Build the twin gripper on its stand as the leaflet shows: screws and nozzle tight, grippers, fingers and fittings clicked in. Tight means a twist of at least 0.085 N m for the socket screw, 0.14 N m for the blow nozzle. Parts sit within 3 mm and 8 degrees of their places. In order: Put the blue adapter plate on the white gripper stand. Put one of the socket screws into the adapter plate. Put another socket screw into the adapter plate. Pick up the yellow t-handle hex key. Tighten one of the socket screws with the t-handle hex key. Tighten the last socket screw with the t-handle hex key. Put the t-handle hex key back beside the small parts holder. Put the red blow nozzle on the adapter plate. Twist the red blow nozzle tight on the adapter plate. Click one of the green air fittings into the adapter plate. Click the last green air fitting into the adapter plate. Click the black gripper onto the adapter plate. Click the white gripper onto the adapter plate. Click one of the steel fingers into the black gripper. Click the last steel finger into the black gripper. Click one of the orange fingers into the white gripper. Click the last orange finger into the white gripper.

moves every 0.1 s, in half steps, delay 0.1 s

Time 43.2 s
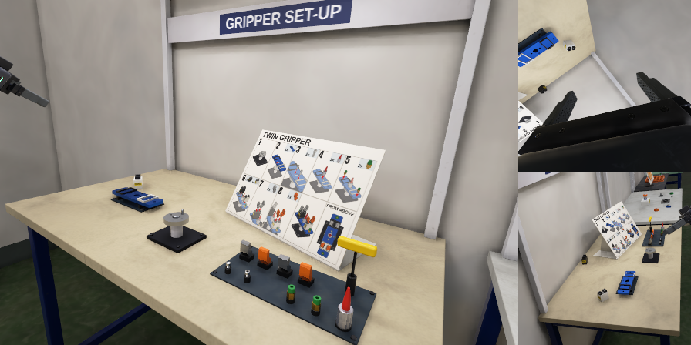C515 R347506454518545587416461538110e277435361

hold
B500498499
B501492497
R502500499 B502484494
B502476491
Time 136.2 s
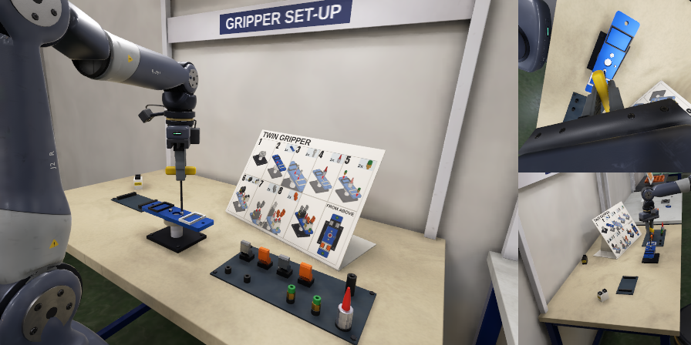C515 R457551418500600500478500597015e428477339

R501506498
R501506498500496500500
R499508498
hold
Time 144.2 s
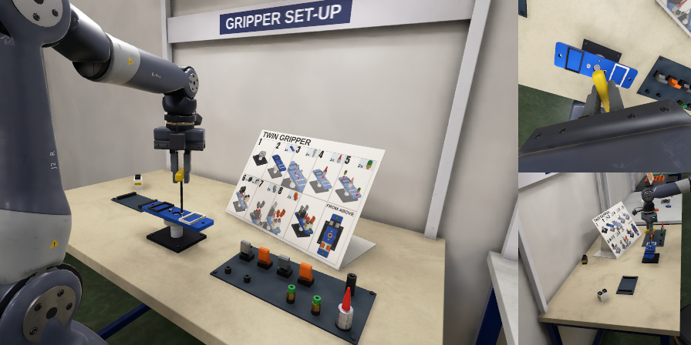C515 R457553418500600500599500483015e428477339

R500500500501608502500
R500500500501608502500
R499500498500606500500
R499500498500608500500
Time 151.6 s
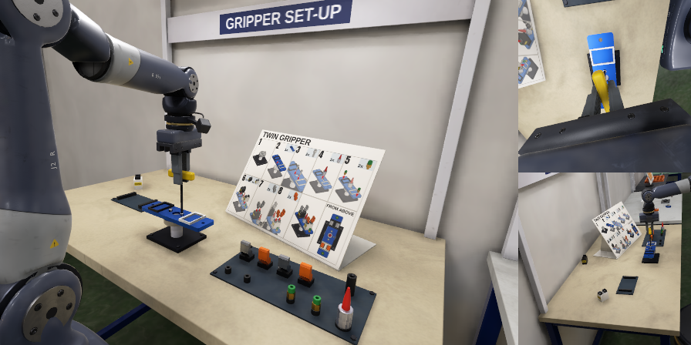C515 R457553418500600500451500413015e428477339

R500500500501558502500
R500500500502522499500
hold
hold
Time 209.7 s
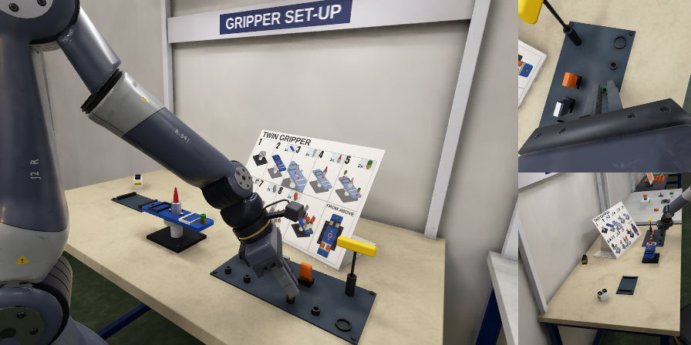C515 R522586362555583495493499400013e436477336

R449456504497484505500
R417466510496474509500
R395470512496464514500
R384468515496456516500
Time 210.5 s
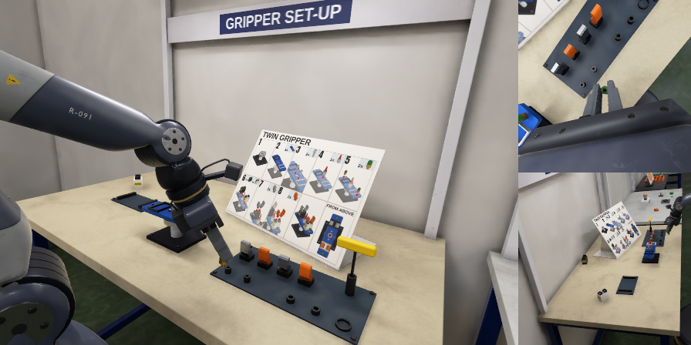C515 R484570370541590515540497408013e403481307

R407482581500452508500
R414484590502452506500
R419486599506452505500
R425488601507454504500
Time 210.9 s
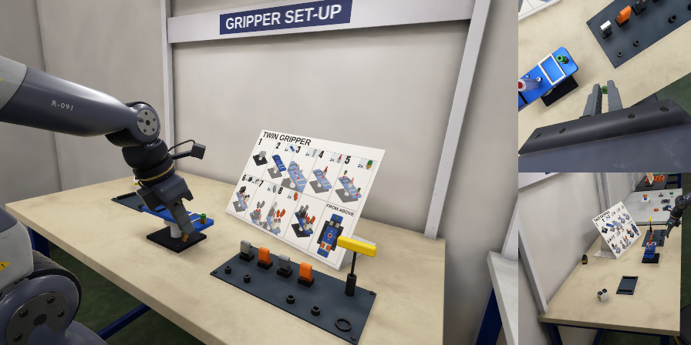C515 R466566385531591526566499425013e409482301

R431488606507454502500
R434490609508454500500
R436490608512454497500
R435490611513452496500
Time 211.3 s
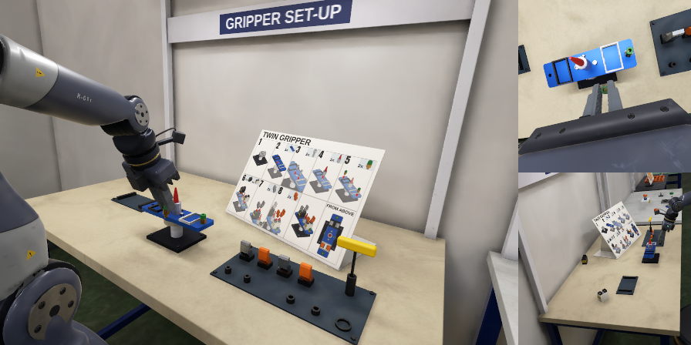C515 R449564410518590540589502455013e421478312

R435492606513454496500
R443498596513458494500
R458512571511468495500
R478526540510480497500
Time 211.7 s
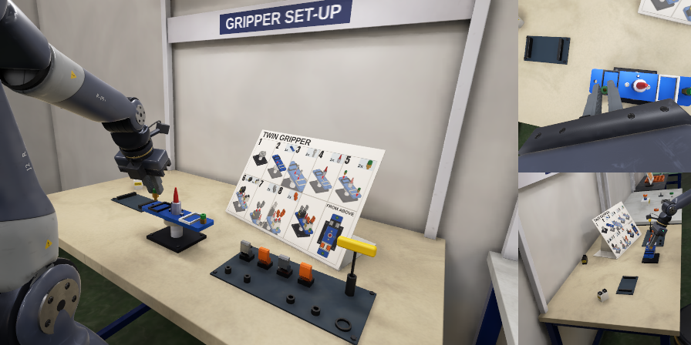C515 R436563430508586551598501483013e424476323

R490520517
R499506504502498499500
hold
hold
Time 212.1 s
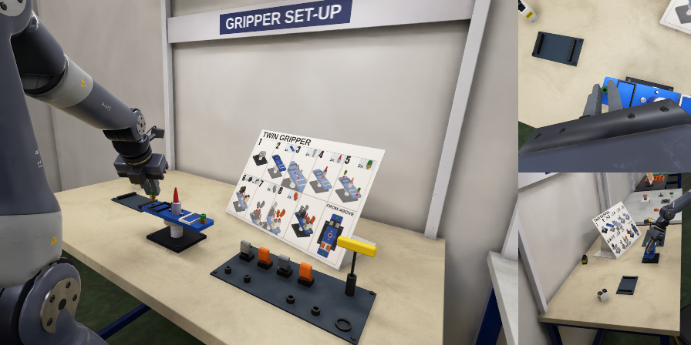C515 R433566435505584555600500492013e425476329

R500508500
R498514501
R498516501
R499514498
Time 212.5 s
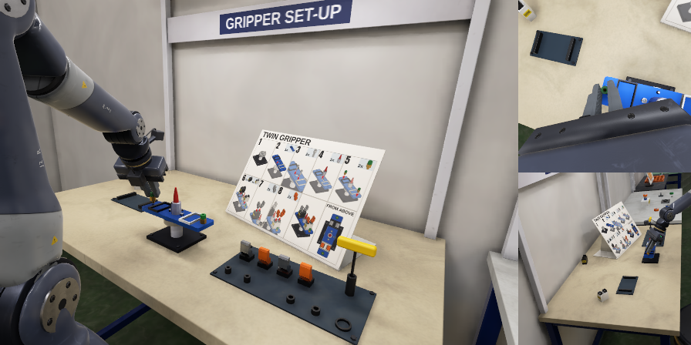C515 R433569435505584554600500492013e425476330

R501514498
R501518498
R502520499
hold
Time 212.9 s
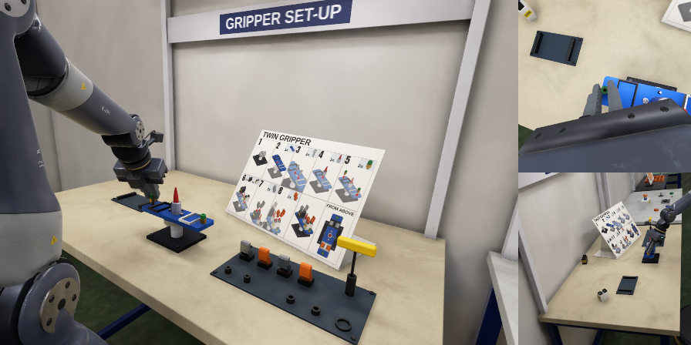C515 R433569435505583556600500492013e425476330

hold
R502510499
R502502499
R502492499
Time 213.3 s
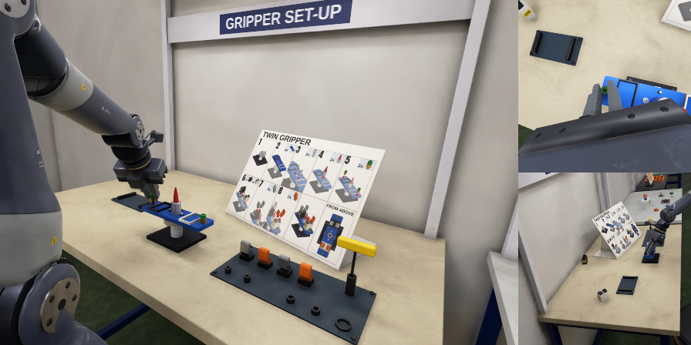C515 R433569435505583555600500492013e425476330

R502486499
R502486499
hold
hold
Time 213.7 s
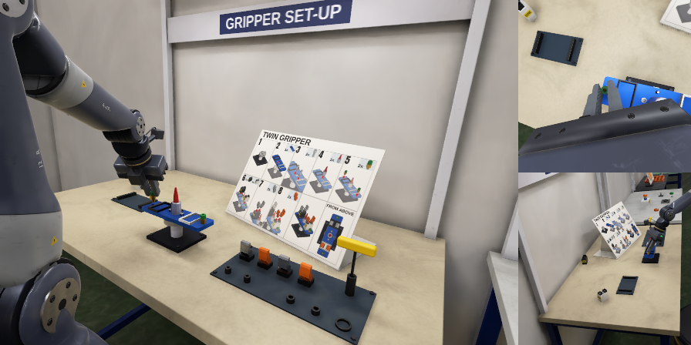C515 R433567435505584554600500492013e425476329

hold
R499504498
R499510498
R500512500
R500514500
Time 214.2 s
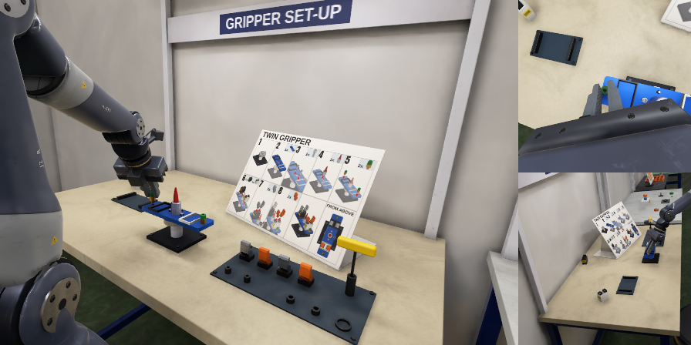C515 R433568435505584554600500492013e425476330

R499514498
R501518498
hold
hold
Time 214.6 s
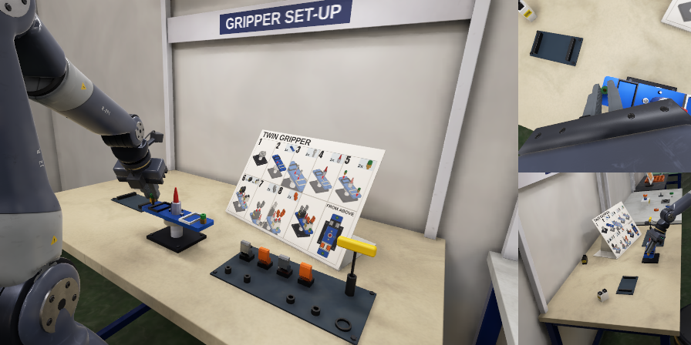C515 R433569435505583556600500492013e425476330

R500518500496500501500
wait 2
R500510500
R500500500
R500492500
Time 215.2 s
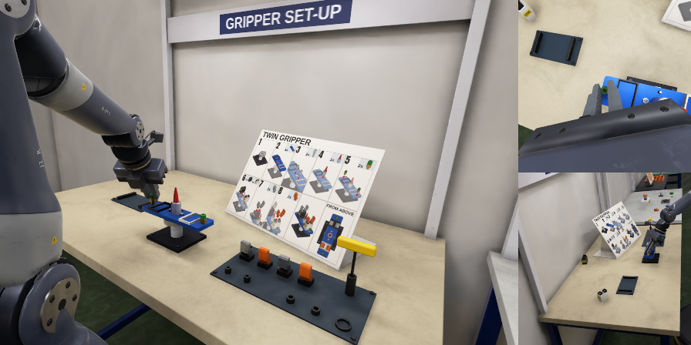C515 R433569435505583555600500492013e425476330

R500484500
R501486498
hold
hold
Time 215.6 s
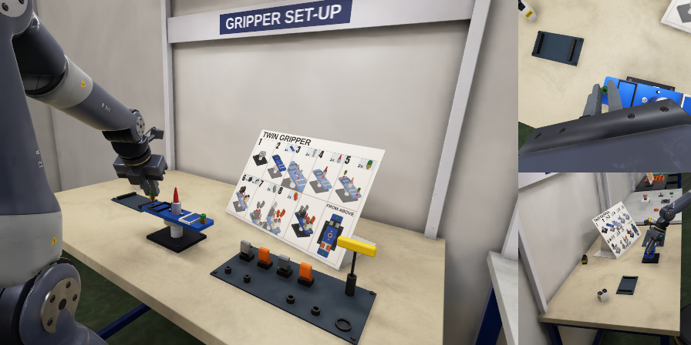C515 R433567435505584555600500492013e425476329

hold
R500504500
R500510500
R500514500
R500514500
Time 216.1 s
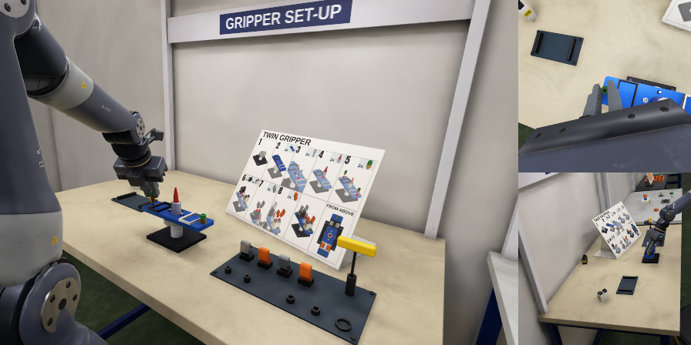C515 R433568435505584555600500492013e425476330

R502514499
R502516499
R502518499
hold
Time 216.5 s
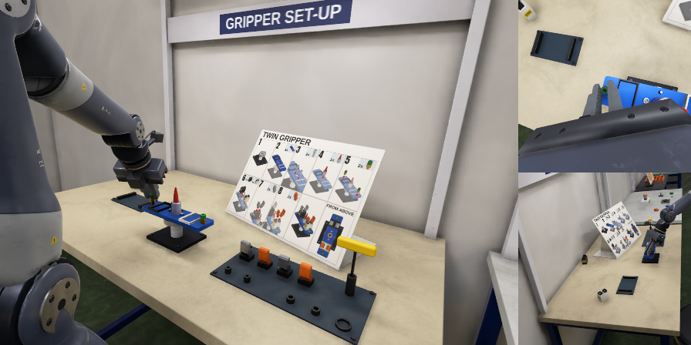C515 R433569435504583556600500492013e425476330

hold
R500508500
R500500500
R500492500
R500484500
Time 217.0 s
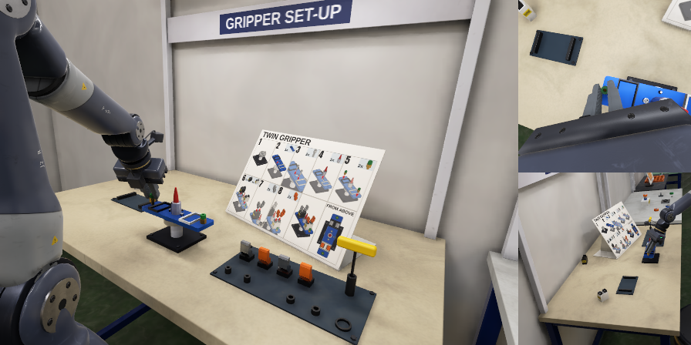C515 R433569435505583555600500491013e425476330

R501486498
R501494498
hold
hold
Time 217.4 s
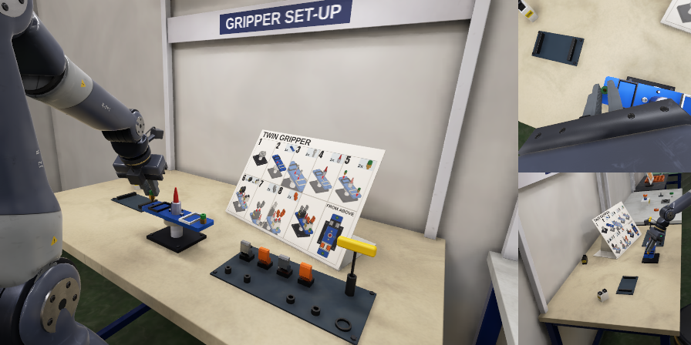C515 R433567435505584555600500492013e425476329

R502504499
R503510497
R503514497
R502514499
R502514499
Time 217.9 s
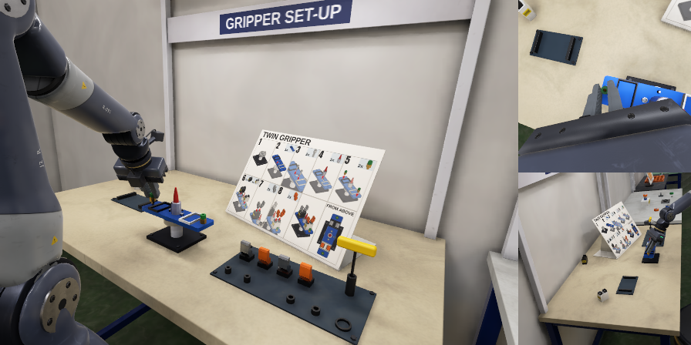C515 R433569435504584555600500492013e425476330

R502514499
R502512501
hold
hold
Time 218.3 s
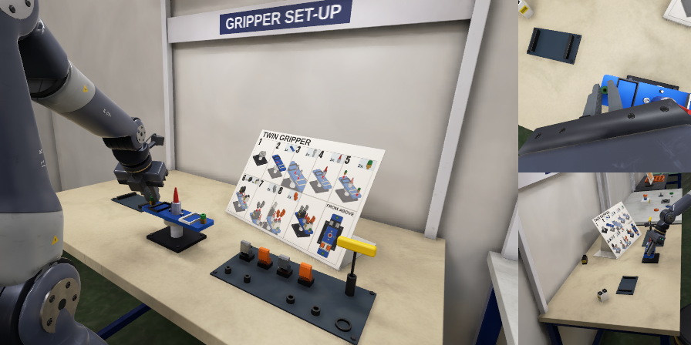C515 R433571435504583555600500492013e425476331

R502502499
R502500499500500500510
R502500499500500500507
hold
hold
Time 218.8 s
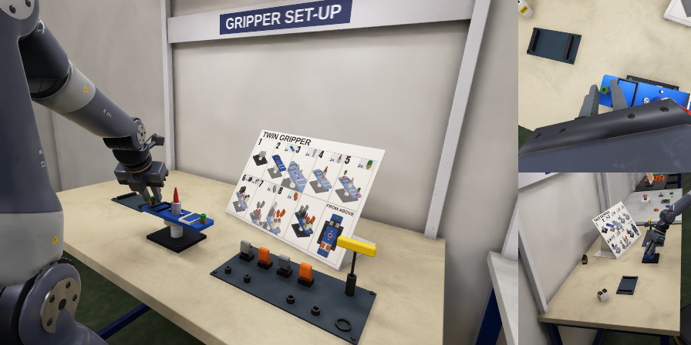C515 R433571435504584555600500492020e425476331

R500498500
R501490502
R501482502
R501478502
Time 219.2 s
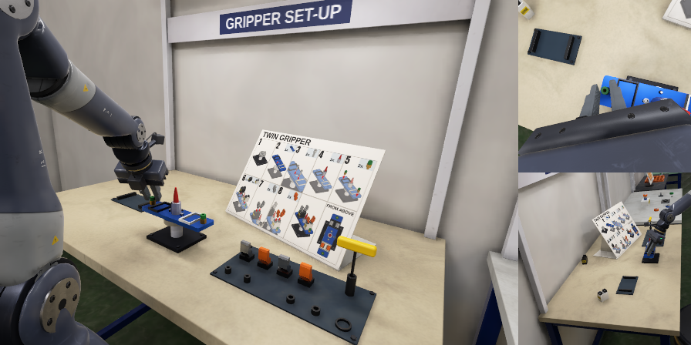C515 R433569435504584555600500492020e425476331

R501482502
R502490501
R502496499
hold
